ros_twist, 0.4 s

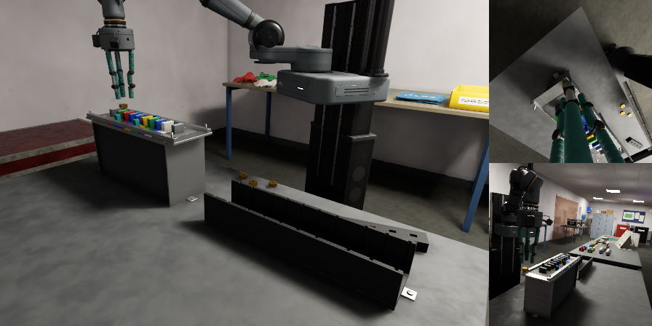R 665 -166 242, -1 0 -100, -79 -61 0, 32. Base. Camera 685 948 408, -35 -86 -36, -93 37 2

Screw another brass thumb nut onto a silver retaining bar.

twist: {linear: {x: 0.000, y: 0.000, z: 0.000}, angular: {x: 0.00, y: 0.00, z: 0.00}}
gripper: {position: 0.032}
cmd_vel: {linear: {x: -0.103, y: 0.178}, angular: {z: -0.005}}
